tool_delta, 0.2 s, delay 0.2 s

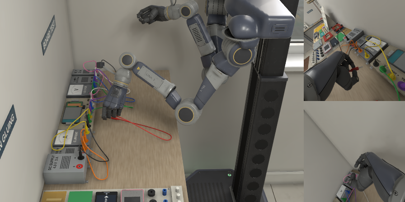R -58 668 1662, -88 42 -22, -24 0 97, 10, tips 18 29 107, 18 65 108, 7 43 74, -10 40 66, -21 39 59. L -169 921 1280, -20 98 6, 25 -1 97, 0, tips 17 -36 106, 18 -57 108, 7 -45 63, -10 -43 56, -22 -42 51. Base. Camera 999, 0 55 84, 100 -1 0

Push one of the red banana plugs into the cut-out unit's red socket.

R500500500t500500500i500500500m500500500l500500499 L518469452499465538501t501494498i501506497m500500500r500501500l500500500 B500500500
